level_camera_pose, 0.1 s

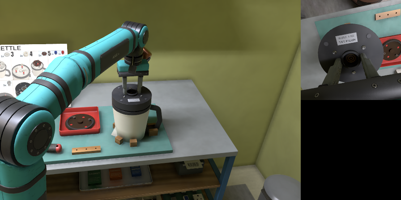R -32 578 956, 0 100 0, -97 0 -24, 45. Base. Camera 811, 4 54 84, 100 -7 0
R492644489500600500403500476045 B500500500

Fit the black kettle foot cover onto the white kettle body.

R492646489500600500403500476035
